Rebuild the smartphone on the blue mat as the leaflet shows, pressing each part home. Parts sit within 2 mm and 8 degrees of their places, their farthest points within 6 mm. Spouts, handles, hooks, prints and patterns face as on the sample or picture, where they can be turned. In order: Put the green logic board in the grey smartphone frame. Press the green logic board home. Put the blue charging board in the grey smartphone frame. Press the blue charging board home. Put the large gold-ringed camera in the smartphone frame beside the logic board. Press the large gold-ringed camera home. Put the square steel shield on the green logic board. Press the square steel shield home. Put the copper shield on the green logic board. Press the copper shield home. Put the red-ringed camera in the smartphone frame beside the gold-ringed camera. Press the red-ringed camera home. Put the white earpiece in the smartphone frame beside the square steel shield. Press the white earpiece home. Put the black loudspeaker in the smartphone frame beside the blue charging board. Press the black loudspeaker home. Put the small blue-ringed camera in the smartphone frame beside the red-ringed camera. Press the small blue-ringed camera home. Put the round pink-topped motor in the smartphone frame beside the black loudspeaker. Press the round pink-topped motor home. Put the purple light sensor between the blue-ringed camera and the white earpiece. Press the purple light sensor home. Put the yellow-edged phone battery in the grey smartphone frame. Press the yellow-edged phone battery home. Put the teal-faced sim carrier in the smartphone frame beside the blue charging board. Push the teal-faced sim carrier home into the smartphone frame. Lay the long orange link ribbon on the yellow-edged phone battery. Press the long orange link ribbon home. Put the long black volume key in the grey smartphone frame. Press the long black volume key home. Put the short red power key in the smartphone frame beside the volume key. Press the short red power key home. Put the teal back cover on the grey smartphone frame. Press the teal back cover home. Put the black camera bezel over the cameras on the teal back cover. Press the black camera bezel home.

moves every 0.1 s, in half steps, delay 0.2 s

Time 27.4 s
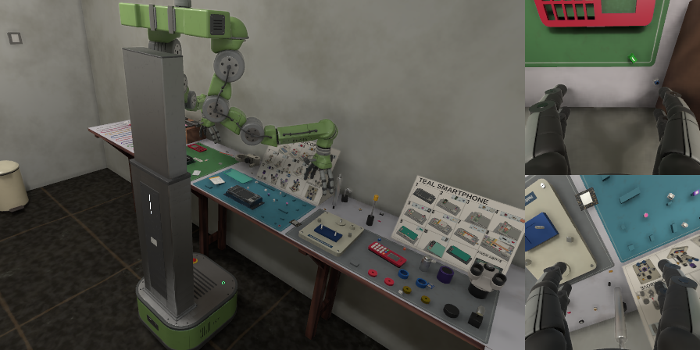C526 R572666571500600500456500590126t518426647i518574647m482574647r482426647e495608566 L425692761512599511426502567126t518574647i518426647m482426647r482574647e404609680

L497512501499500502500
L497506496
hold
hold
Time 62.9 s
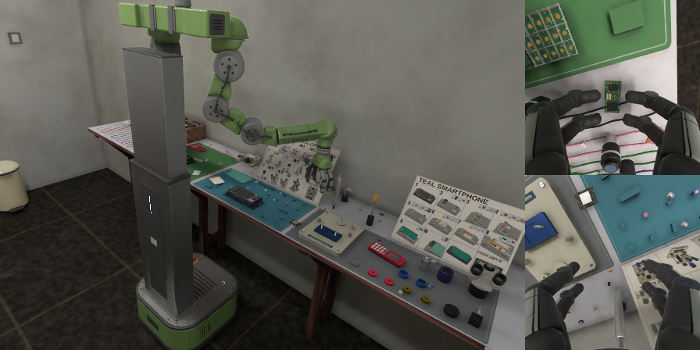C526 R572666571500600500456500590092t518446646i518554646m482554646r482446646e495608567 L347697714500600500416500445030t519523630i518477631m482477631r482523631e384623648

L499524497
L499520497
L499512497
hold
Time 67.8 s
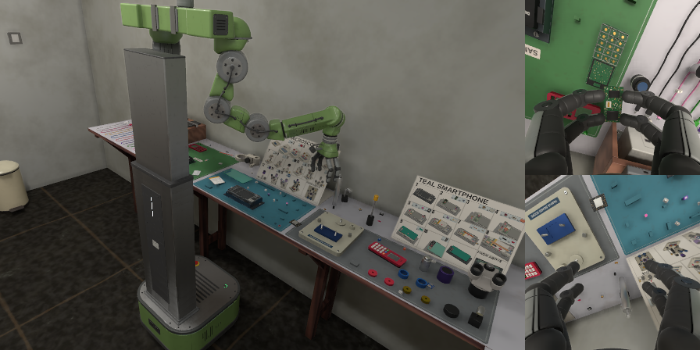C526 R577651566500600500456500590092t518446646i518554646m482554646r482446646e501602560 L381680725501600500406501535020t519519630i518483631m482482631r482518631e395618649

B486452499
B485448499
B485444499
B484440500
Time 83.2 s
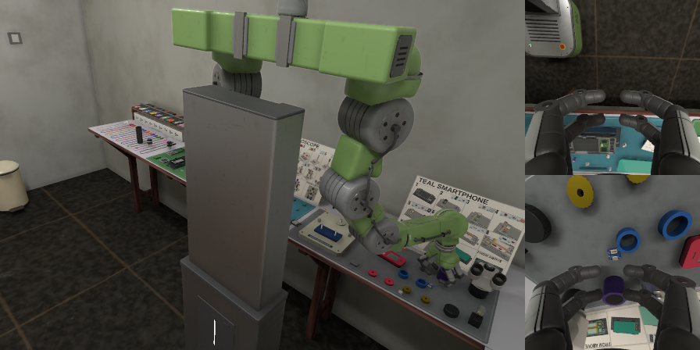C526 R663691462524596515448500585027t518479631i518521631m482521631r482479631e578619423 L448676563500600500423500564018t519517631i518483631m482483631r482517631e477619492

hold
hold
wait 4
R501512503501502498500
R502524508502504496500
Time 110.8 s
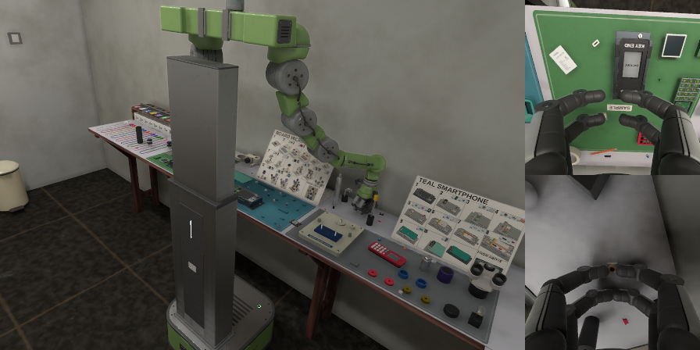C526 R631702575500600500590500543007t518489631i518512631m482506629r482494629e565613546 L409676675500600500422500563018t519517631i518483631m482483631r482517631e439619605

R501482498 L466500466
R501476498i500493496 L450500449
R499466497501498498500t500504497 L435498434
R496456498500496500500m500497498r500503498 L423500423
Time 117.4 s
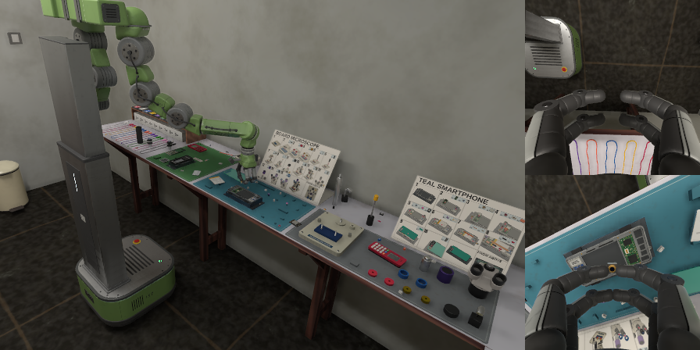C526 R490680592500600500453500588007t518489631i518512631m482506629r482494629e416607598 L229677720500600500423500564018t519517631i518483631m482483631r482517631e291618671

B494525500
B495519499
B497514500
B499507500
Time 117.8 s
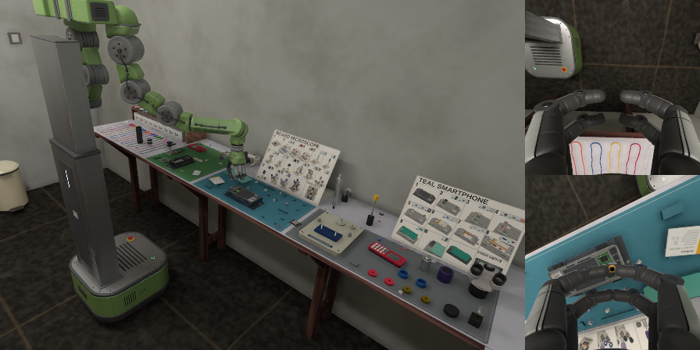C526 R478680598500600500453500588007t518489631i518512631m482506629r482494629e404607604 L218677726500600500423500564018t519517631i518483631m482483631r482517631e279618678

hold
hold
hold
hold
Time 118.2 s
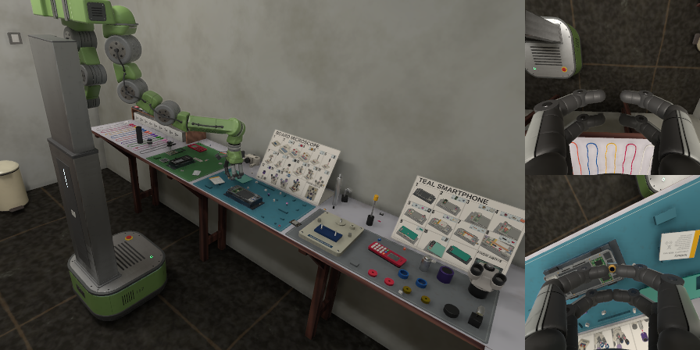C526 R476680599500600500453500588007t518489631i518512631m482506629r482494629e400607606 L216677727500600500423500564018t519517631i518483631m482483631r482517631e276618680

hold
hold
R496506500500498500500
R496516498500492500500
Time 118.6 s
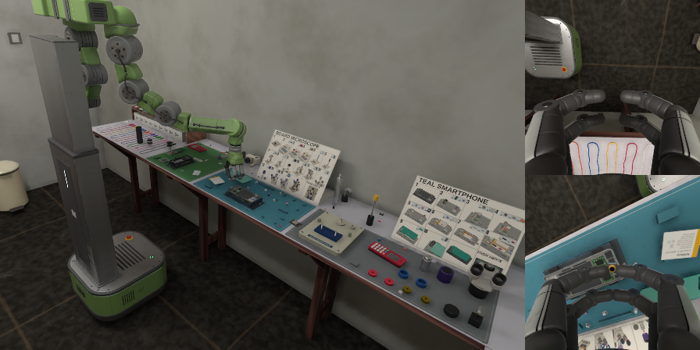C526 R477680599500600500453500588007t518489631i518512631m482506629r482494629e401607606 L216676727500600500423500564018t519517631i518483631m482483631r482517631e276618679

R496522498500480500500
R496524498500466500500
R496524498501460498500
R498522499501460498500
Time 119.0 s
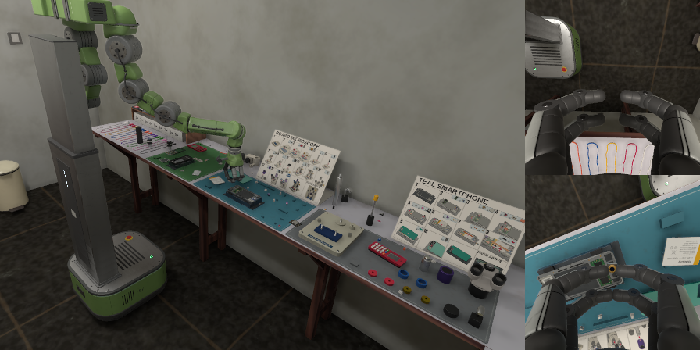C526 R476684599500600500445500584007t518489631i518512631m482506629r482494629e401608606 L216677727500600500423500564018t519517631i518483631m482483631r482517631e276618679

R498522499501468498500
R498522499498478499500
R496518498498490499500
R498512499500496500500
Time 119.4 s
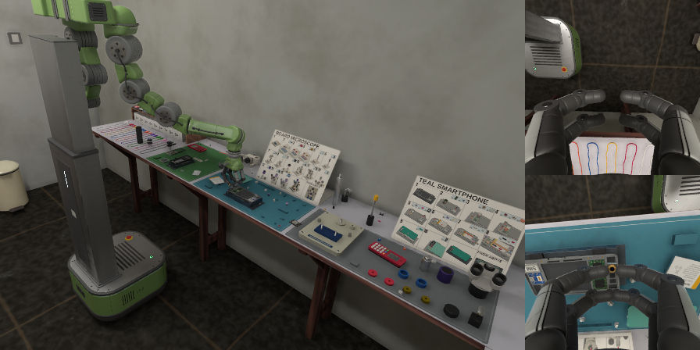C526 R476689598500600500426500567007t518489631i518512631m482506629r482494629e401608606 L216677727500600500423500564018t519517631i518483631m482483631r482517631e276618679

R500506500
R500504500
hold
hold
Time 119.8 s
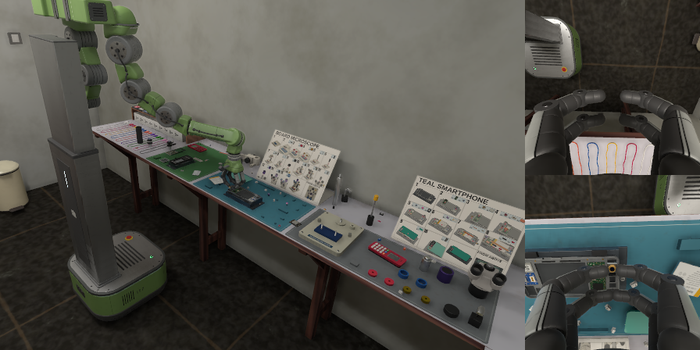C526 R476691599500600500424500564007t518489631i518512631m482506629r482494629e402609606 L216677727500600500423500564018t519517631i518483631m482483631r482517631e276618679

R498500499
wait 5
R497502501
hold
hold
hold
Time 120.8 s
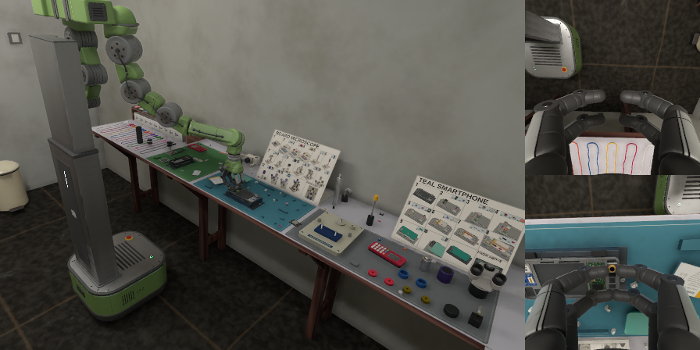C526 R476692599500600500424500565007t518489631i518512631m482506629r482494629e402609606 L216677727500600500423500564018t519517631i518483631m482483631r482517631e276618679

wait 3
R501502498
R502504496503500499500
R501508498
R500508500
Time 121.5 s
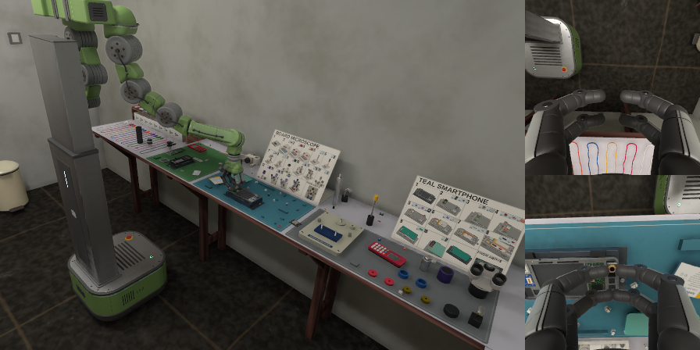C526 R476692599500600500424500565007t518489631i518512631m482506629r482494629e402609606 L216677727500600500423500564018t519517631i518483631m482483631r482517631e276618679

R500506500
R500502500
R498502499
R496502498
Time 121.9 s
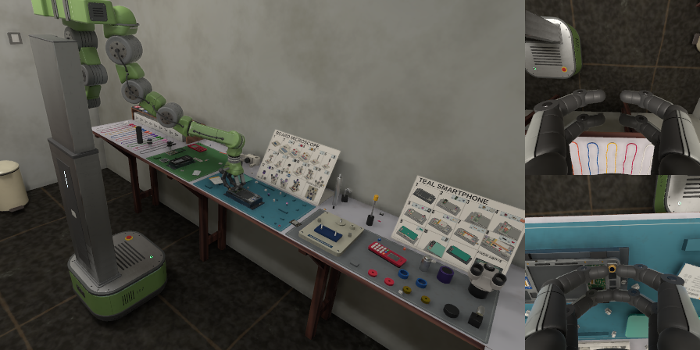C526 R476694599500600501424500565007t518489631i518512631m482506629r482494629e403609605 L216677727500600500423500564018t519517631i518483631m482483631r482517631e276618679

hold
R498502499
hold
hold
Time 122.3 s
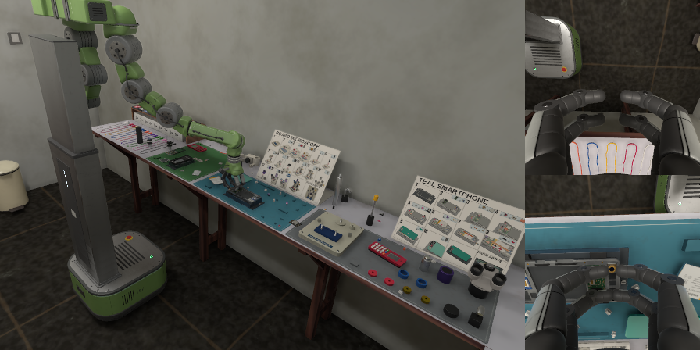C526 R476694599501600501424500565007t518488631i518512631m482506629r482494629e403609605 L216677727500600500423500564018t519517631i518483631m482483631r482517631e276618679

Rt500502499i500497499m500498500r500502500
Rt500500499i500499500m500499500r500501500
Rt500499500i500501500m500501500r500499500
R498500499t500498500i500502500m500502499r500498499
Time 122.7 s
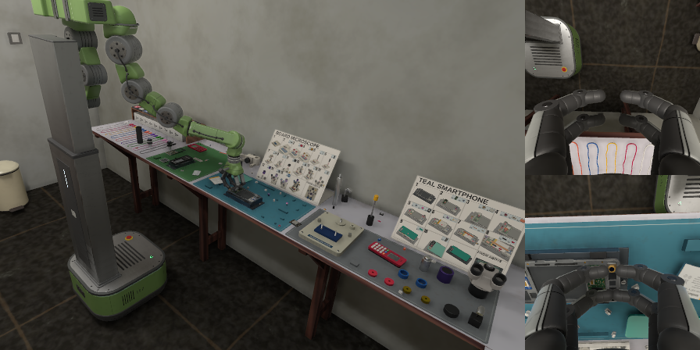C526 R476694599501600501424500565007t518488631i518512631m482506630r482494630e403609605 L216677727500600500423500564018t519517631i518483631m482483631r482517631e276618679

R499492497t500497500i500503500m500503499r500497499
R501486498t500496500i500504501m500503500r500497500
R500486500t500498500m500505501r500495501
Rt500500499i500501500
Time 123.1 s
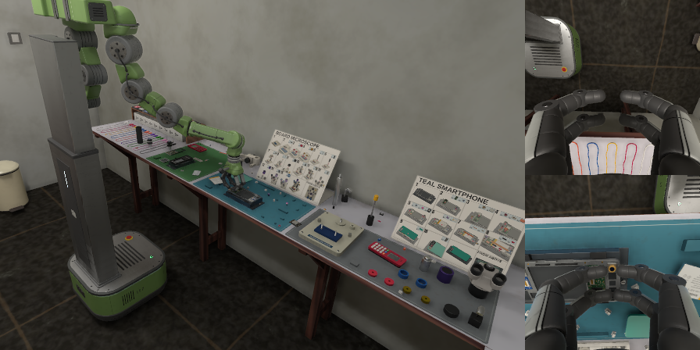C526 R476693598500600501424500565011t518486631i518514630m482509629r482491629e403609605 L216677727500600500423500564018t519517631i518483631m482483631r482517631e276618679

Rt500501500i500499500m500504501r500496501
Rt500501500
Rt500504501i500497500m500498501r500502501
R499500497501500498500t500506500i500495500m500496500r500504500
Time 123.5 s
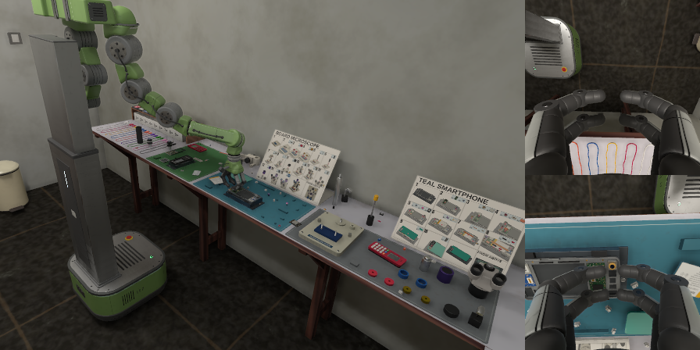C526 R476692599501600501424500565014t518485630i518515631m482513630r482487630e402609605 L216677727500600500423500564018t519517631i518483631m482483631r482517631e276618679

Ri500495500m500495500r500505500
R496500498t500505500i500495500m500495500r500505500
Rt500504500i500495500m500495500r500505500
R498504499i500495500m500495500r500505500
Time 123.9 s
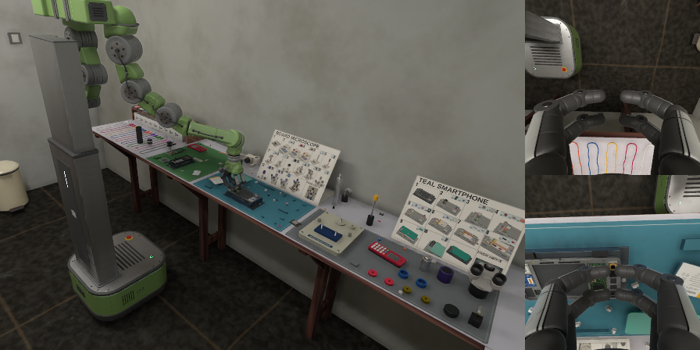C526 R477692598501600501424500565004t518491631i518510631m482510630r482490630e402609605 L216677727500600500423500564018t519517631i518483631m482483631r482517631e276618679

R498508499t500500499i500499499m500499499r500501499
R496518500t500502498i500495497m500495497r500505497
R494526499t500503498i500494497m500494497r500506497
R493524501t500506497i500490495m500490494r500510494
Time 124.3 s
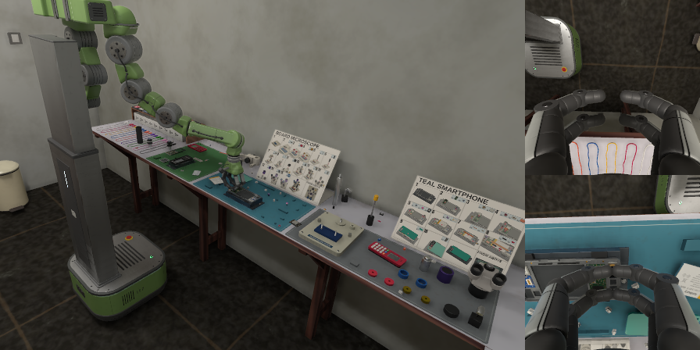C526 R476693598501600501424500565000t518493630i518507630m482507631r482493631e402609605 L216677727500600500423500564018t519517631i518483631m482483631r482517631e276618679

R494522499t500507497i500487494m500488492r500512492
hold
Ri500488495
R494514499m500488493r500512493
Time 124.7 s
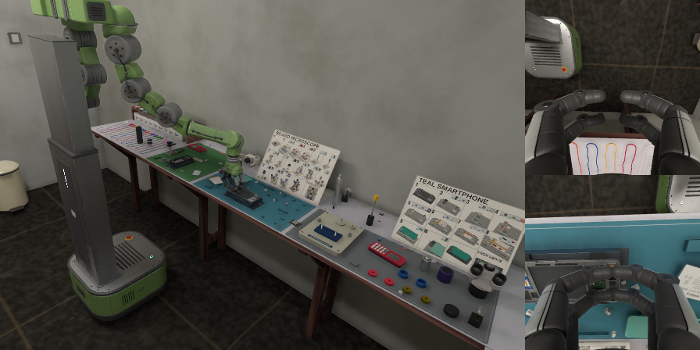C526 R476694598502600501424501565000t518494628i518506628m482506630r482494630e403609605 L215677727500600500423500564018t519517631i518483631m482483631r482517631e276618679

R496486500t500502500i500494498m500494496r500506496
R494458503t500493502i500505501m500505499r500495499
R495444518503496499500t500487501i500513501m500513500r500487500
R487454541503494499500t500487502i500514502m500514501r500486501
R480476568501490498500
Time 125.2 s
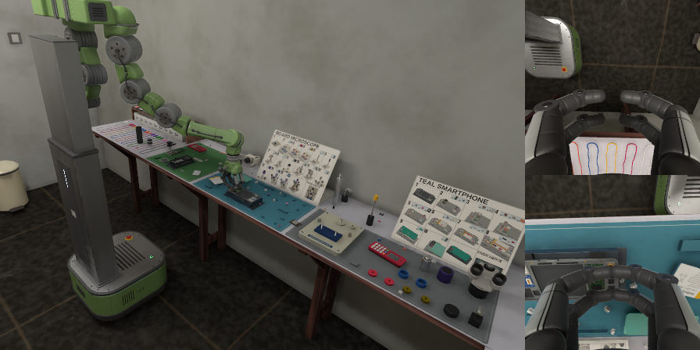C526 R476691599501600501424500565000t518493629i518506629m482506630r482494630e400609606 L216677727500600500423500564018t519517631i518483631m482483631r482517631e276618679

R473494590502486496500
R470504608504482497500t500499500i500502500
R468506619505478498500
R467504625505476498500
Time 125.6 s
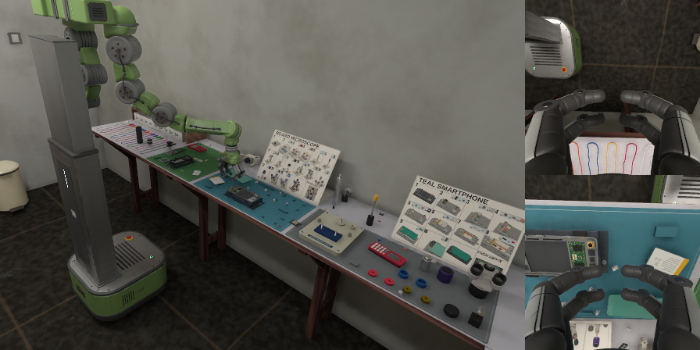C526 R472685611503600502419501559023t518480631i518519631m482519631r482481631e395610610 L216677727500600500423500564018t519517631i518483631m482483631r482517631e276618679

R466504624505474498500
R464504623505472498500
R467502623507472499500
R467502623507474499500
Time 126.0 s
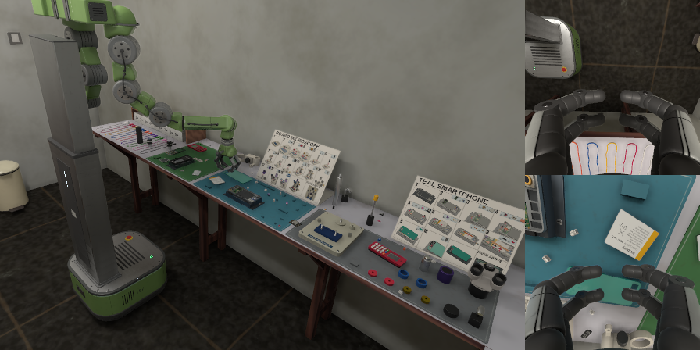C526 R466686637503600505411501545024t518480631i518520631m482520631r482480631e389613617 L216677727500600500423500564018t519517631i518483631m482483631r482517631e276618679

R467502623507474499500
R466504620505476498500
R469506617505480498500
R472514603505486498500
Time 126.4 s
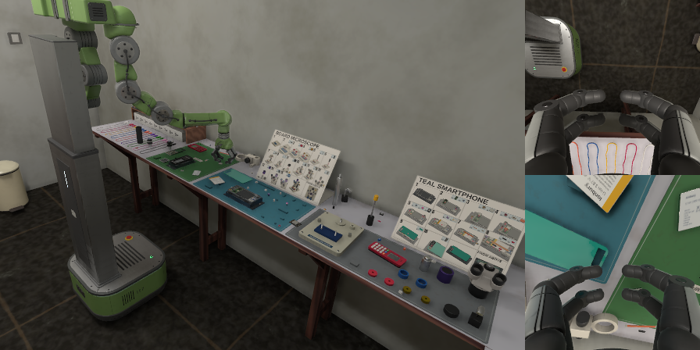C526 R458687662503600509404500527024t518480631i518520631m482520631r482480631e388613624 L216677727500600500423500564018t519517631i518483631m482483631r482517631e276618679

R477522583504490500500
R485530553
R492532528
R497526510
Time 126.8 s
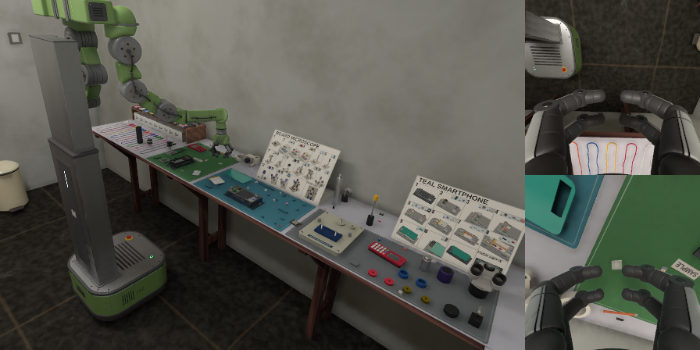C526 R452690684502599511401500516024t518480631i518520631m482520631r482480631e390612632 L216677727500600500423500564018t519517631i518483631m482483631r482517631e276618679

R500516500
R501506498
R499504497
R499502497
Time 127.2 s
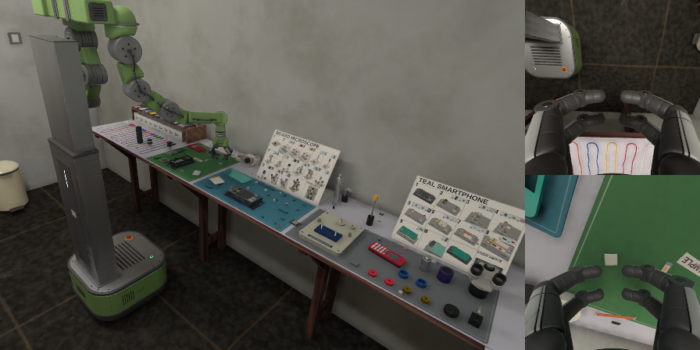C526 R452695688502599512401500515024t518480631i518520631m482520631r482480631e392612635 L216677727500600500423500564018t519517631i518483631m482483631r482517631e276618679

hold
hold
hold
hold
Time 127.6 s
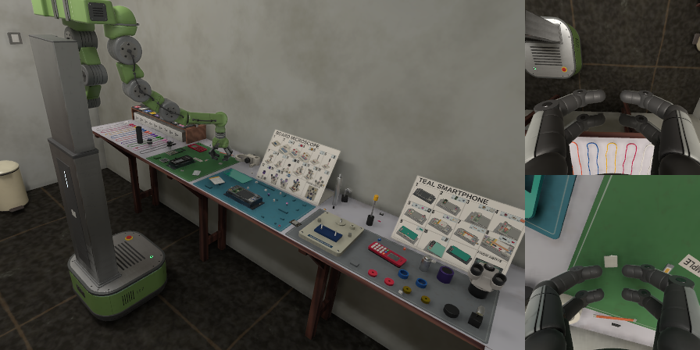C526 R452696688502599512401500516024t518480631i518520631m482520631r482480631e392612635 L216677727500600500423500564018t519517631i518483631m482483631r482517631e276618679

hold
hold
R501498498
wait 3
R499508497500498500500
R501516498
R501522498500498500500
R501522498500498500500
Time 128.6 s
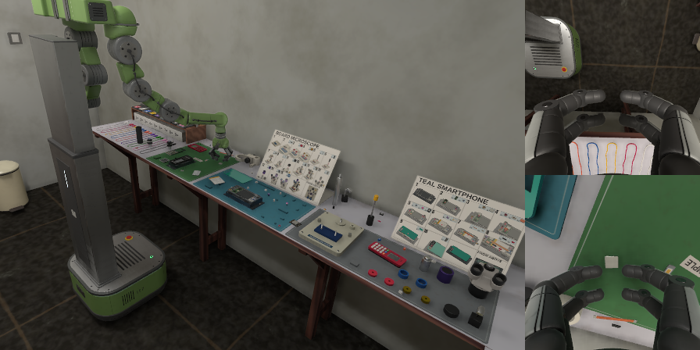C526 R452697688502599512401500515024t518480631i518520631m482520631r482480631e392612635 L216677727500600500423500564018t519517631i518483631m482483631r482517631e276618679

R501518498
R499514497
hold
hold
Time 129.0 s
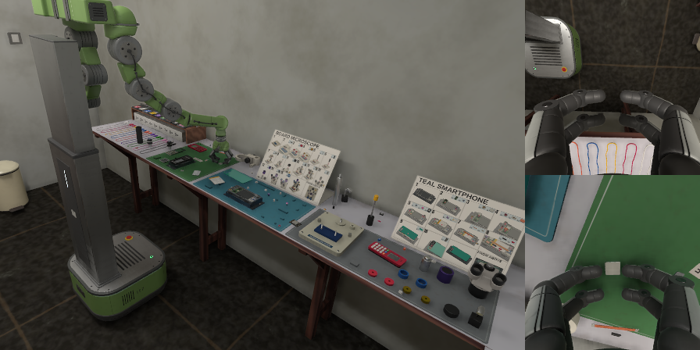C526 R452701688502599512401500514024t518480631i518520631m482520631r482480631e394612637 L216677727500600500423500564018t519517631i518483631m482483631r482517631e276618679

hold
hold
R498500499t500505500i500496500m500495500r500505500
R498498499
Rt500505500i500496500m500495500r500505500
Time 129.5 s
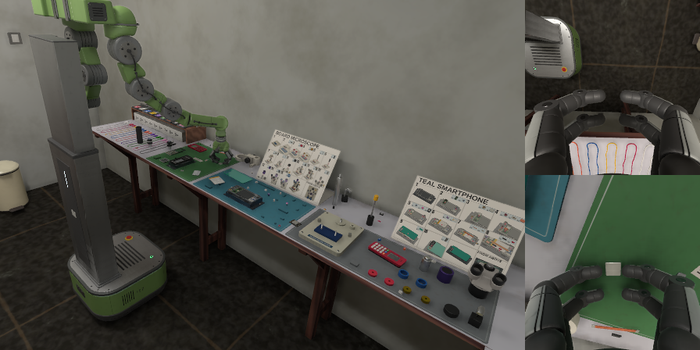C526 R452701688502599512401500514023t518480630i518520630m482520631r482480631e394612637 L216677727500600500423500564018t519517631i518483631m482483631r482517631e276618679

Rt500503500i500496500m500495500r500505500
Rt500502500i500496500m500495500r500505500
Rt500497500i500501500m500495500r500505500
Rm500495500r500505500
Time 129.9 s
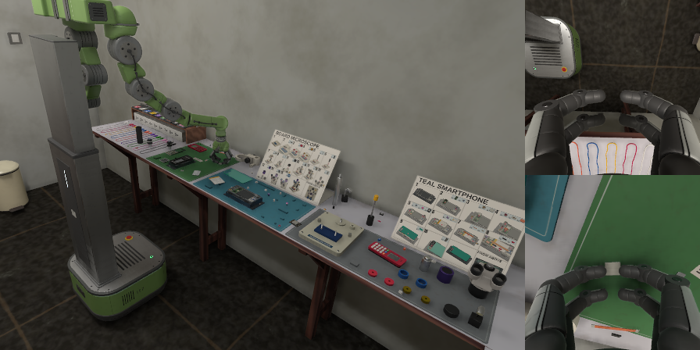C526 R452701688502599512401500514015t518485631i518516631m482514631r482486631e394612637 L216677727500600500423500564018t519517631i518483631m482483631r482517631e276618679

Ri500501500m500495500r500505500
Rt500499500m500495500r500505500
Rt500502500i500499500m500499499r500501499
Rt500504499i500496498m500497498r500503498
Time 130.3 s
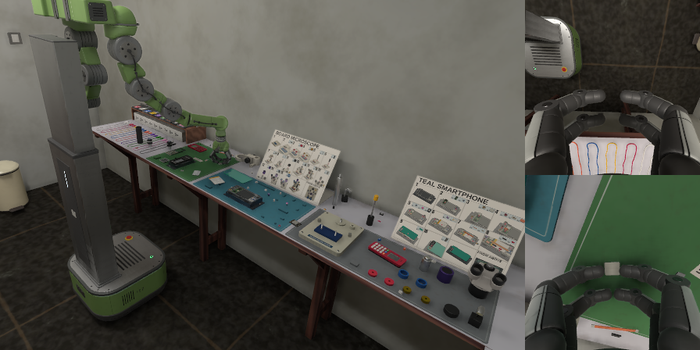C526 R452701688502599512401500514018t518483630i518517630m482508631r482492631e394612637 L216677727500600500423500564018t519517631i518483631m482483631r482517631e276618679

Rt500507498i500492497m500494496r500506496
Rt500507497i500491496m500492495r500508495
Rr500507496
Ri500490495m500493496r500507496
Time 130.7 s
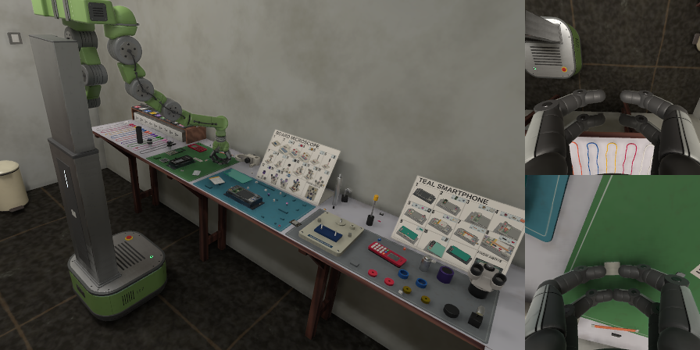C526 R452701688502599512401500514014t518485630i518515630m482506630r482494630e394612637 L216677727500600500423500564018t519517631i518483631m482483631r482517631e276618679

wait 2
R499494497i500491496m500494497r500506497
R499488497t500505497i500492496
R499482497t500505498i500492497
R499476497i500493497m500495498r500505498
R501468494
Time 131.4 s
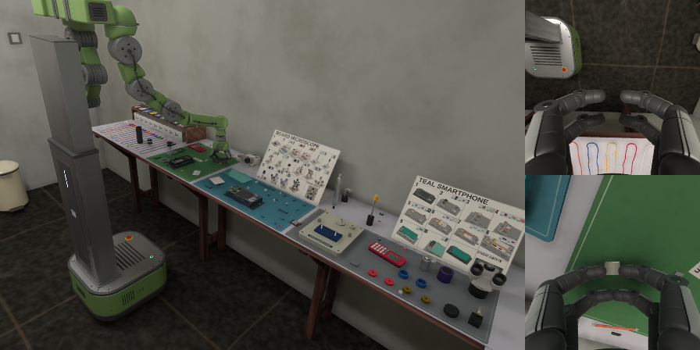C526 R452700688502599512401500514014t518485631i518515631m482506629r482494629e393612636 L216677727500600500423500564018t519517631i518483631m482483631r482517631e276618679

R505460487501502498500
R512456468500506500500e492492480
R520458449500508500500
R531466424500512500500
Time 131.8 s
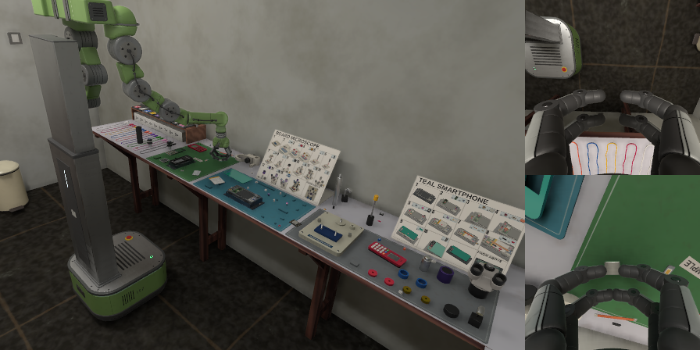C526 R453694687502599512401500514014t518486631i518515631m482506630r482494630e391612634 L216677727500600500423500564018t519517631i518483631m482483631r482517631e276618679

R538480403500516500500
R544488387500522500500r500504498
R548494380499524502500m500496498
R549496379499526502500
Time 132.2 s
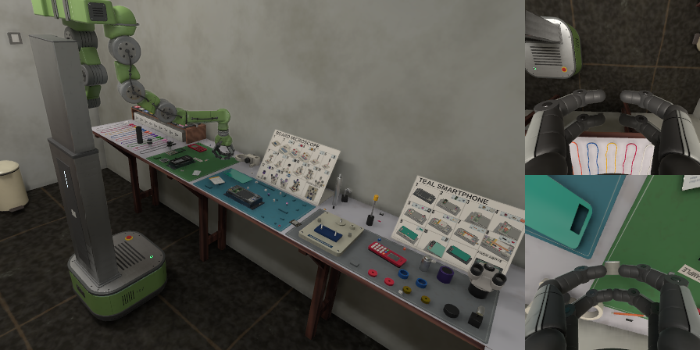C526 R458687673503599513403501523014t518486631i518515631m482506630r482494630e390611628 L216677727500600500423500564018t519517631i518483631m482483631r482517631e276618679

R548498380498526499500
R546498379498526499500
R546498379498526499500
R548498380498526499500
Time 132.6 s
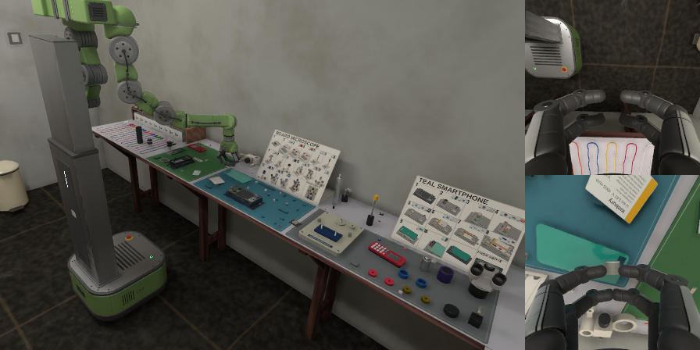C526 R469686648505599512408500540014t518486631i518515631m482506630r482494630e392612620 L216677727500600500423500564018t519517631i518483631m482483631r482517631e276618679

R548498380498524499500
R545496386500520500500
R542494395498518499500
R535498412498512499500
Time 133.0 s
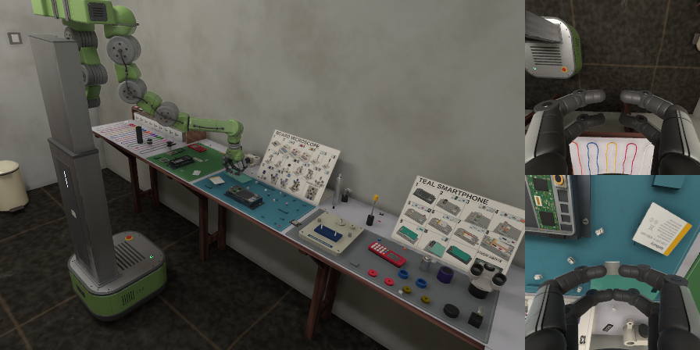C526 R479686624507599511417500556014t518486631i518515631m482506630r482494630e399610612 L216677727500600500423500564018t519517631i518483631m482483631r482517631e276618679

R525504432498508499500
R515516456
R508526477
R503524490
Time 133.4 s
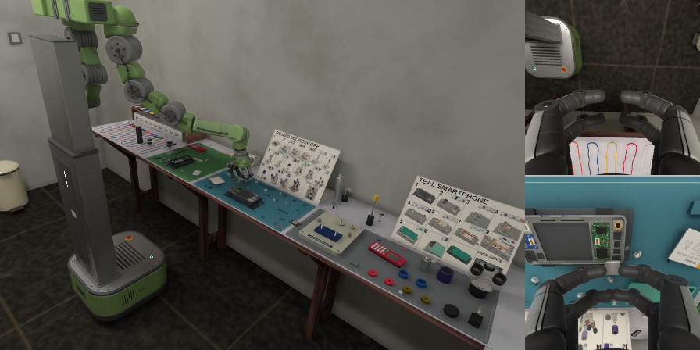C526 R486687605508599510422500563014t518486631i518515631m482506630r482494630e407606606 L216676727500600500423500564018t519517631i518483631m482483631r482517631e276618679

R501516498
R498508499
R497504501
hold
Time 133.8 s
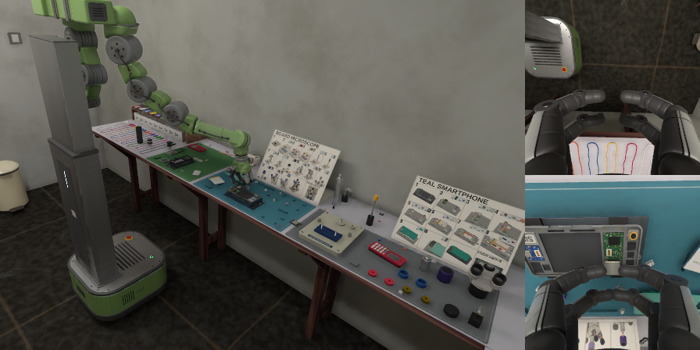C526 R488691602508599510423500563014t518486631i518515631m482506630r482494630e409606604 L216677727500600500423500564018t519517631i518483631m482483631r482517631e276618679

hold
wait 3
R498500499
hold
R499500502495500504500
